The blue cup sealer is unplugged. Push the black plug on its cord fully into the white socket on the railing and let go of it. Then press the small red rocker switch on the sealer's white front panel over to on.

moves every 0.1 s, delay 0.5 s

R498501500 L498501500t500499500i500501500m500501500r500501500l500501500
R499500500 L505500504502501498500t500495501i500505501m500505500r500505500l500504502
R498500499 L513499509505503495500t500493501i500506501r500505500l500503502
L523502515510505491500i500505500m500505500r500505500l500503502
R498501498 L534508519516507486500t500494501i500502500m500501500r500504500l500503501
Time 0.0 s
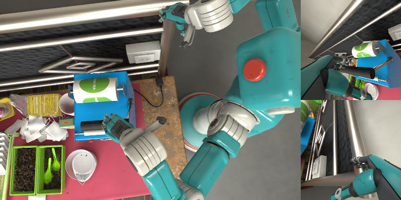C581 R515643322500600501420499561064t510492581i514569582m503570583r492570580l481569568e566625343 L483643257500600500580500440063t510508581i514431582m503430583r492430580l481431568e516644213

R499501498 L537518519519507482500t501479500i500510501m500505500
R500501498 L533527516519505479500t500491500i500505500m500503500r500501500
R500500498 L527536513518503477500t501481497i500511500m500507500
R501500497 L521544512516502476500t499512499i500494499m500499500
R501501497 L514551511513499476500e507568515
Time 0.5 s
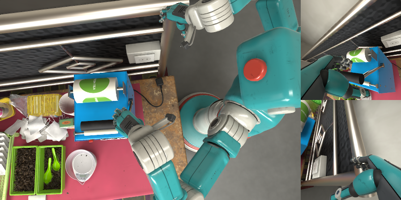C581 R515643322500600500420499561064t510492581i514569582m503570583r492570580l481569568e567625343 L492644262509599510576499436054t510501582i514437583m503436583r492436580l481435570e517645212

R501501497 L508556511509497476500
R502500496 L502558511505494479500
R502500496 L498558513502492482500
R502501496 L495557515498489486500
R501501496 L494555518494487490500
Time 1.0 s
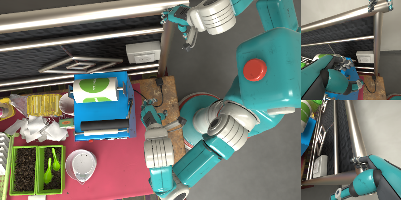C581 R516643321500600500420499561064t510492581i514569582m503570583r492570580l481569568e567624342 L508660271546581538571493430038t510490583i514443583m503440583r492438580l481437570e513671215

R501501496 L493553521491486494500
R501501496 L494552525488485498500e511513510
R501500496 L495550529486483502500e506514516
R501500497 L497547532484481506500e504516523
R501501497 L499543534483480510500
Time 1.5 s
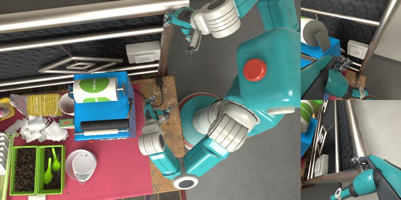C581 R518643319500600501420499561064t510492581i514569582m503570583r492570580l481569568e568624342 L509689279562560550575472440052t509500582i514438583m503438583r492438580l481437570e526697220

R501501497 L501539535483481513500
R501500496 L503535535483482515500
R501500497 L506532535483482517500
R500501497 L508529536484483518500
R500501498 L509526536485485518500
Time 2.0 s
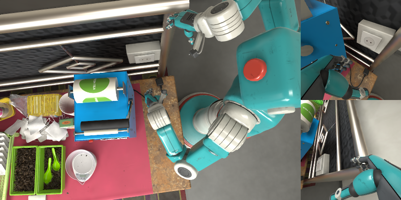C581 R520643318500600501420499561064t510492581i514569582m503570583r492570580l481569568e568623342 L507715293546573551589463472052t509500582i514438583m503438583r492437580l481437570e531705227

R499500498 L508521530489488516500
L505516521493493511500
L502510512496496506500
R498501499
hold
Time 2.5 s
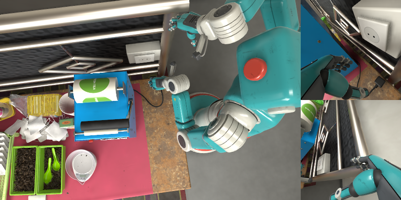C581 R521643316500600501420499561064t510492581i514569582m503570583r492570580l481569568e568623342 L510732312509593535599487511052t509500582i514438583m503438583r492437580l481437570e536713249

hold
hold
hold
hold
R496501499 L498503499
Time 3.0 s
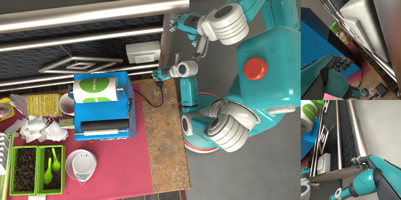C581 R522643316500600501420499561064t510492581i514569582m503570583r492570580l481569568e568622341 L512737320492596526598502521052t509500582i514438583m503438583r492437580l481437570e540713262

R495501499 L497504499
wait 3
R498502500 L499502500
R498506500e504507507 L499506500e501505502
R497512500e501516508 L499513500e500512502
R497519500500500499500e500523508 L499520500e501519502
R497524501e500526509 L499525500500500499500e502522502
R498528500e500528511 L499529499e503523502
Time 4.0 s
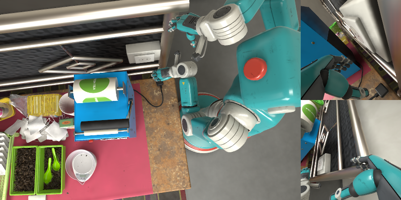C581 R521644316500600501420499561064t510492581i514569582m503570583r492570580l481569568e568623341 L511738319492596526598502521052t509500582i514438583m503438583r492437580l481437570e539713262

R498526500e500526510 L499527499e502523502
R498523500e501524508 L499523500e501523503
R498522500e501523508 L499522500e501523503
R498522499e501523508 L499523500e501523503
R498522499e501523507 L499523499e501523503
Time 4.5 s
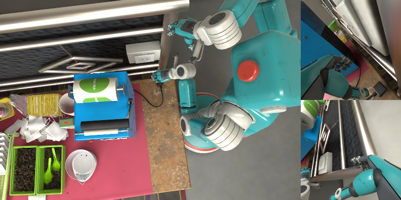C581 R521651316500600501420500561064t510492581i514569582m503570583r492570580l481569568e566631343 L511745320493596526598502521052t509500582i514438583m503438583r492437580l481437570e539720262

R498522500e501524507 L499523500e501523503
R498522500e500524508 L499522500e501523503
R498522500e500523507 L499522500e501523503
R498522499e500523507 L499523499e501523503
R498522499e500523507 L499522500e501523503
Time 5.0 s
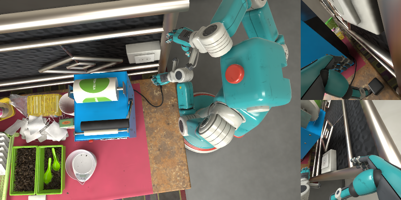C581 R521664316500600500420500561064t510492581i514569582m503570583r492570580l481569568e563644345 L511758319493596526598501521052t509500582i514438583m503438583r492437580l481437570e539732262

R498522499e500523507 L499523500e501523503
R499522499e500523507 L499523500e501523503
R499519499e500522506 L499520500e500523503
R499514499e500519505 L499513500e499521504
R499507499500500500500e501512504 L499507500e500512503
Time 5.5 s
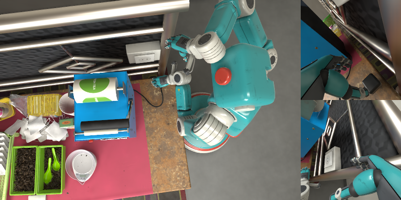C581 R521675316500600500421500561064t510492581i514569582m503570583r492570580l481569568e561656346 L511769319493596526598501521052t509500582i514438583m503438583r492437580l481437570e538744262

hold
L499501500500500500500
hold
hold
L500505502495501499500
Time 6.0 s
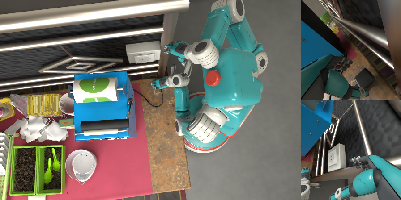C581 R521685316500600501420500561064t510492581i514569582m503570583r492570580l481569568e558668347 L511779319493596526598501521052t509500582i514438583m503438583r492437580l481437570e538756262

L501510504490501497500
L500515504490501497500
L500519502493500498500
L499517500
L499512500499500499500
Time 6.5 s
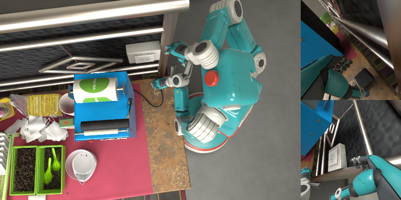C581 R521685316500600500420500561064t510492581i514569582m503570583r492570580l481569568e558668347 L511779320493597525598502521052t509500582i514438583m503438583r492437580l481437570e538756262

L499507499
hold
hold
hold
Lt500495500i500505500m500505500r500505500l500511502
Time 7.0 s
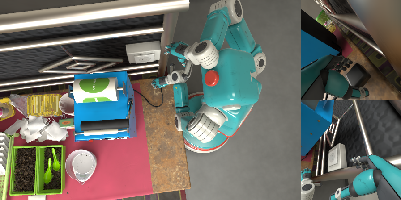C581 R521685316500600500420500561064t510492581i514569582m503570583r492570580l481569568e558668347 L512786321496599513598501520052t509500582i514438583m503438583r492437580l481437570e538756267

hold
Li500505500m500505500r500505500l501509501
Lt500496500i500505500m500505500r500505500l501506500
Lt500496500i500505500m500505500r500505500l500505500
Lt500496500i500505500m500505500r500505500l500505500
Lt500496500i500505500m500505500r500505500l500505500
Lt500496500i500505500m500505500r500505500l500505500
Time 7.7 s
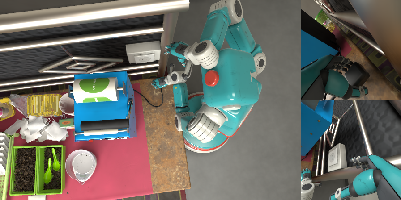C581 R521685316500600500420500561064t510492581i514569582m503570583r492570580l481569568e558669347 L512787321497599513598500520045t510497582i514441583m503441583r492441580l481446572e538756267

Lt501500500i500499500m500503500r500505500l500505500
Lt501487498i500505499m500502499l500497500
Lt502474494i500511498m500504499
Lt502466488i500517496m500507498r500504499
Lt502469489m500509498r500505499
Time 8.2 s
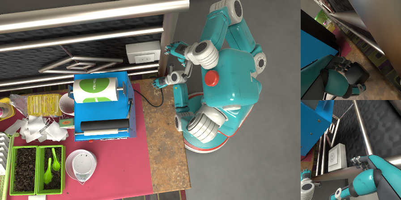C581 R521685316500600500420500561064t510492581i514569582m503570583r492570580l481569568e558669347 L512787321497599513598500520034t510492582i514448583m503448583r492449580l482454572e538756267

Lt502468488i499520495m500512497l500502500
hold
Lr501506498
Lt501468487m501510496
L500500499
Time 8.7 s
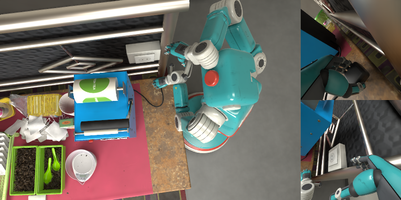C581 R521685316500600500420500561064t510492581i514569582m503570583r492570580l481569568e558669347 L512787321497599513598501520031t511490582i514449583m502449583r492451581l482453572e538756267

L499492495503500501500
L498483491507500502500m501510497r500504499
L495476490515500503500
L493472492522501504500
L491471494525501505500
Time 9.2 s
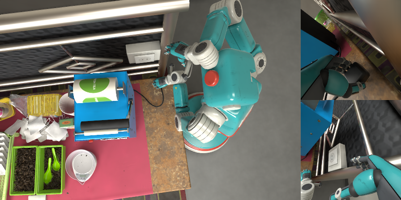C581 R521685316500600500420500561064t510492581i514569582m503570583r492570580l481569568e558669347 L512787321497599513598501520030t511490582i513449583m502450583r492452580l482455572e538756267

L491473495526501506500e496499475
L490474496526501506500e496497476
L490474496525501506500e498496477
L490473497525501506500e499495480
L490473498526501505500
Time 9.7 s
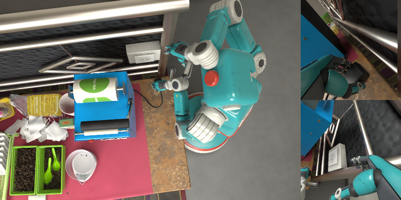C581 R521685316500600500420500561064t510492581i514569582m503570583r492570580l481569568e558669347 L510776317492593536598501519030t510490582i513449583m503450583r492451580l482455572e538757258

L490473498526502505500
L490473498526502506500
L489473499526502506500
L489474500526502505500t500468487
L489474500525502505500e504500498
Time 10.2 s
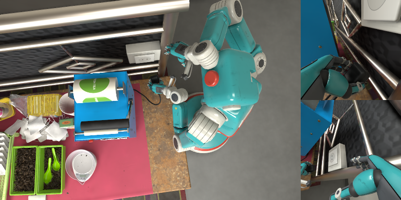C581 R521685316500600500420500561064t510492581i514569582m503570583r492570580l481569568e558669347 L505760317484566574598503518030t510490582i513449583m503450583r492451580l482455572e536755244

L489474500525503505500
L489474501525503505500
L490476503523503505500
L492483506517502503500
L494490507511502502500
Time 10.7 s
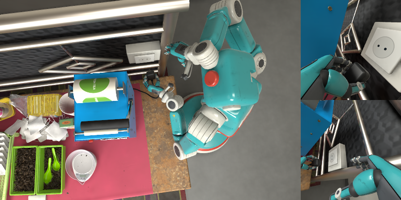C581 R521685316500600500420500561064t510492581i514569582m503570583r492570580l481569568e558669347 L500745317483524596598505517030t510490582i513449583m503450583r492451580l482455572e537752237

L497495505
hold
L499501500
hold
hold
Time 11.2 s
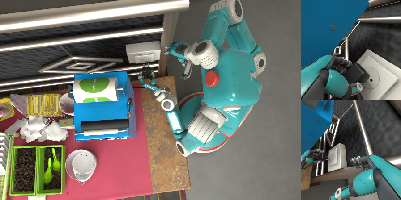C581 R521685316500600500420500561064t510492581i514569582m503570583r492570580l481569568e558669347 L496732319487486598599506514030t509490582i513450583m503450583r492451580l482455572e540754241

L497502504501499501500
L496503507502498502500
L497502507501498502500
L498502505
L498502504
L498501504
L498501504t503468488m500510497
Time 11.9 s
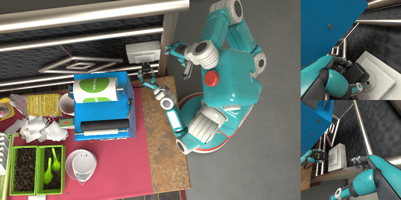C581 R521685316500600500420500561064t510492581i514569582m503570583r492570580l481569568e558669347 L496731320487483598599507514030t509490582i513450583m503450583r492451580l482455572e541755244

L498501504
hold
hold
L498502504t503463483i500520493m500511496
L498502507t504459479i500523491m500513496r501505499
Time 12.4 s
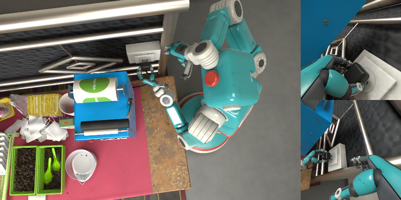C581 R521685316500600500420500561064t510492581i514569582m503570583r492570580l481569568e558669347 L495731323486482597598509516030t509490582i513450583m503450583r492451580l482455572e542756249

L498501509t505459478
L497501511
L497501511t505459478i500524491
L497501511
L497501512
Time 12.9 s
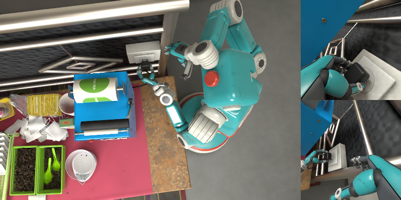C581 R521685316500600500420500561064t510492581i514569582m503570583r492570580l481569568e558669347 L495731324486482597598509516030t509491582i513450583m502451583r492451580l482455572e541756250

L497501511
hold
L498500508
hold
hold
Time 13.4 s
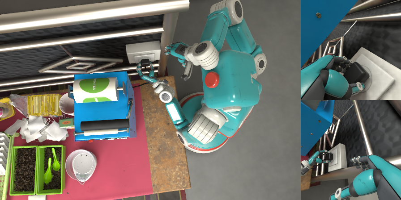C581 R521685315500600501420500561064t510492581i514569582m503570583r492570580l481569568e558669347 L494731327486482597598509516030t510491582i517451583m502451582r492452580l482455572e541757253

L499500504e499500502
L499500500e500500498
L499500499e501500498
L500500498e503500499
L500500498e503501500
Le502501501
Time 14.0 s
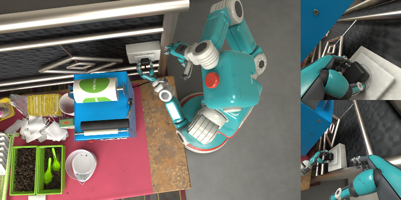C581 R521685316500600500420500561064t510492581i514569582m503570583r492570580l481569568e558669347 L494731328486482597598508516030t511491582i517451582m502452582r493452580l482455572e541757254

R499500499
hold
hold
L499501499500500500500t505458478m501513495r500506499
hold
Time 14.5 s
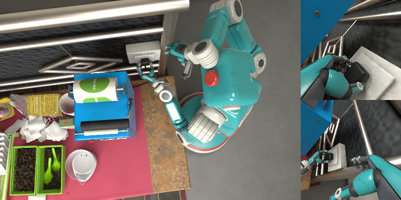C581 R521685316500600500420500561064t510492581i514569582m503570583r492570580l481569568e558669347 L494731327486482597598508516030t510491582i518451583m502451583r492451580l482455572e540757253

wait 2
Lt503471491i497514497m500508498r500504499
Lt500495500i499503500m500501500r500501500
Lt500502500i501498500m500498500r500498500l500498500
Lt500503500i502497500m500496500r500496500l500496500
R498501500 Lt500508499i501493500m500493500r500492500l500490500
Lt500510499i499488500m500490500r500491500l500486499
Lt500505500i497493500m500494500
Lt500500501i497499499
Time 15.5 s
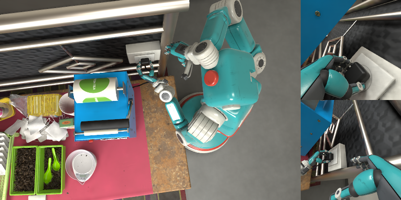C581 R521685316500600500420500561064t510492581i514569582m503570583r492570580l481569568e558669347 L494731327486482597598508516032t510492582i516450583m502450583r492451580l482455572e540757252

Lt500497501
Lt500497500i499501500
hold
hold
hold
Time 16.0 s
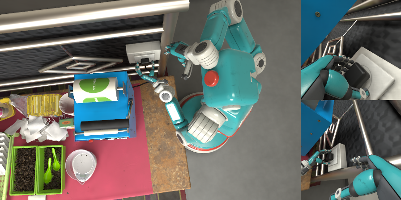C581 R521685316500600500420500561064t510492581i514569582m503570583r492570580l481569568e558669347 L494731327486482597598508516052t510501581i516438583m502440583r492441580l482441571e540757252

L500503489500501501500
L503504477500502502500
L506506464500504504500
L509508454499505505500
L511509449499505506500
L512507449499503507500e546482477
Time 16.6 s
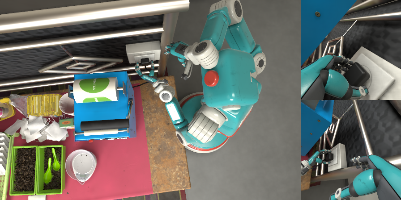C581 R521685316500600500420500561064t510492581i514569582m503570583r492570580l481569568e558669347 L494731327486482597598509516048t510498582i514440583m502440583r492440580l482439571e540757252

L512506449499501507500e544479481
L511503448499498506500e539476482
L510502448499496505500e535475485
L508500448499494505500e531474488
L505498447499492505500e527474491
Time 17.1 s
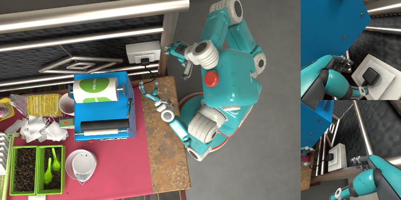C581 R521685316500600500420500561064t510492581i514569582m503570583r492570580l481569568e558669347 L499734305495482598598517508048t510498582i514440583m502440583r492440580l482439571e552753237

L502496447499490504500e523475494
L497494448499488503500
L493492449498487503500
L486490451498486502500
L479488454497485501500
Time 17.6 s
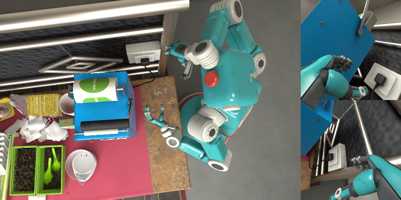C581 R521685316500600500420500561064t510492581i514569582m503570583r492570580l481569568e558669347 L505735278491484598595528514048t510498582i514440583m502440583r492440580l482439571e571741228

L471486459496485500500
L465486465496486499500
L458486472495487499500
L453486478495489498500
L450487485494491497500
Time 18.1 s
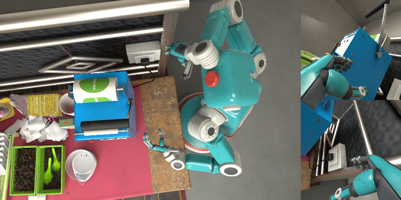C581 R521685316500600500420500561064t510492581i514569582m503570583r492570580l481569568e558669347 L502730252470487594588534533048t510498582i514440583m502440583r492440580l482439571e577732225

L448488490494493496500
L446488495494494495500
L446488499494494494500
L448489502495494494500
L451491504495495494500
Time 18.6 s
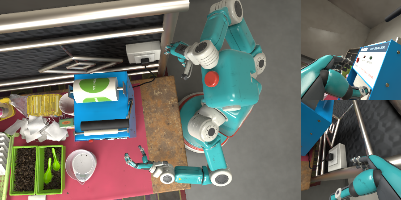C581 R521685316500600500420500561064t510492581i514569582m503570583r492570580l481569568e558669347 L482722236450496587580537548048t510498582i514440583m502440583r492440580l482439571e566731216

L462494505496496495500
L475496504498497496500
L488499502499498498500
L495501501
hold
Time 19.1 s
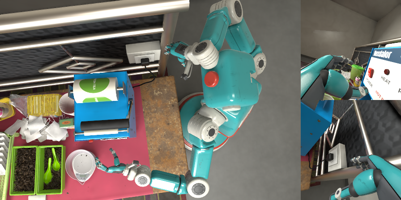C581 R521685316500600500420500561064t510492581i514569582m503570583r492570580l481569568e558669347 L456715234442510581578535552048t510498582i514440583m502440583r492440580l482439571e542725207

hold
hold
Lt503498501i500498500l500499500
Lt521486500i500491498m500493500r499497500
Lt535469491i502477491m500479498r499487498l498496498
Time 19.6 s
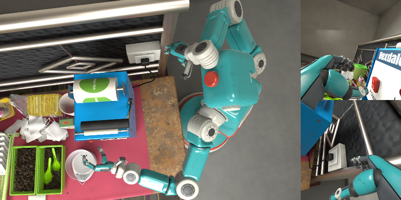C581 R521685316500600500420500561064t510492581i514569582m503570583r492570580l481569568e558669347 L447713236440515578578534553048t510498582i514440583m502440583r492440580l482439571e532720207

Lt532455479i503473486m500471493r498479495l495489494
Lt511450470i503478486m501471488r497470486l494485490
Lt492461474i502487489m501479487r498478487l495487489
Lt486478486m500490492
Lt493493496i499500500m500498498
Lt497503503i495515512m499515510r500503503l499500500
Lt496514508i493537519m500545512r501532514l501513509
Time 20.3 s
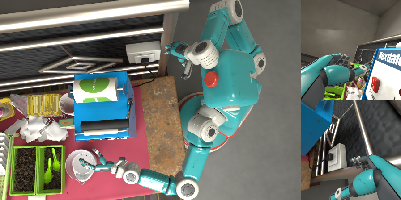C581 R521685316500600500420500561064t510492581i514569582m503570583r492570580l481569568e558669347 L447713236440515578578534553041t545470575i516419575m502420581r491428579l480434569e532720207

Lt490523508i495553514m501564490r503560501l506540507
Lt482528502i498543505m502551471r504559475l510550488
Lt482525496i501526498m502524471r504533464l508536473
Lt487516496i501511498l506513475
Lt493508497m500501495
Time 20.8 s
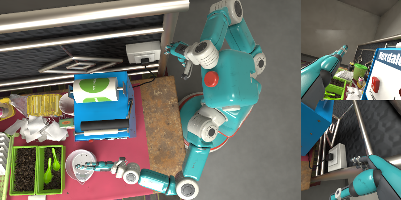C581 R521685316500600500420500561064t510492581i514569582m503570583r492570580l481569568e558669347 L447713236440515578578534553016t539433551i516411569m503405573r489406567l474421558e532720207

Lt497504499m500500497
L497502503500501499500l500500499
L496502509t499501499
L496502514500501499500i500501500
L497502515t499500500
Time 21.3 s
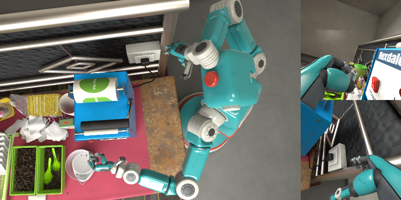C581 R521685316500600500420500561064t510492581i514569582m503570583r492570580l481569568e558669347 L447713236440515578578534553000t518467555i511466583m504471552r493473546l485474543e532720207

L497502513
L497502511
L498502510
L498502508
L498502506
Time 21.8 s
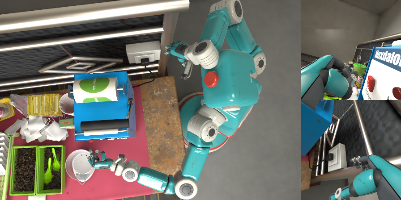C581 R521685316500600500420500561064t510492581i514569582m503570583r492570580l481569568e558669347 L447713239441516579579533553000t514471553i511468582m504471549r493473544l485474540e530720207

hold
L498502500
L498503493
L503501484i500502499
L513498473
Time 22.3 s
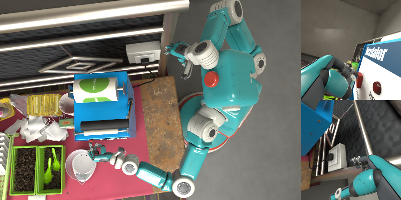C581 R521685316500600501420500561064t510492581i514569582m503570583r492570580l481569568e558669347 L446713244441516579578533553000t514471553i511467583m504471549r493473544l485474540e529721208

L519496469
L519496472
L513498480i500501500
L505500490
L500501497i500499500
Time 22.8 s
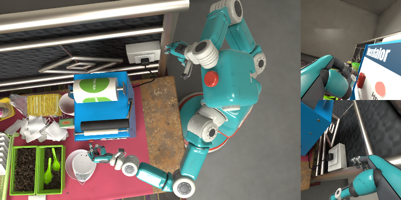C581 R521685316500600500421500561064t510492581i514569582m503570583r492570580l481569568e558669347 L447713242441516579579533552000t514471553i511469582m504471549r493473544l485474540e530720208

hold
hold
L490504511
L481506522
L477507527i500499500
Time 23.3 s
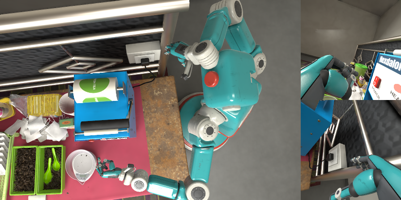C581 R521685316500600500420500561064t510492581i514569582m503570583r492570580l481569568e558669347 L455711230441516579579533552000t514471553i511469582m504471549r493473544l485474540e540715204

L479507525499500500500
L486505520i499497501
L494503514
L498502509i500499500e499499500
L498502507
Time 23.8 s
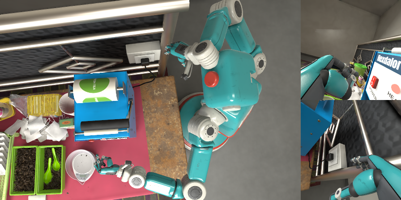C581 R521685316500600500420500561064t510492581i514569582m503570583r492570580l481569568e558669347 L452711235441516579579533552000t514471553i512470582m504471549r493473544l485474540e536717205

L498502506
L498502505
L498502505
hold
hold
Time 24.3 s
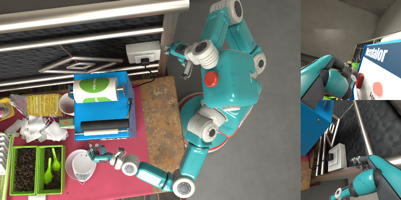C581 R521685316500600500420500561064t510492581i514569582m503570583r492570580l481569568e558669347 L446713244441516579579533552000t514471553i511468582m504471549r493473544l485474540e529721208

R498501500 L498502496
L500502487
L508500476
L517497469
L520496470
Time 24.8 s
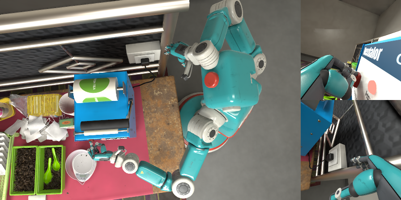C581 R521685316500600501420500561064t510492581i514569582m503570583r492570580l481569568e558669347 L446713245440516579578533553000t514471553i511468582m504471549r493473544l485474540e528721208

R498500500 L517497475
L509499485
hold
hold
hold
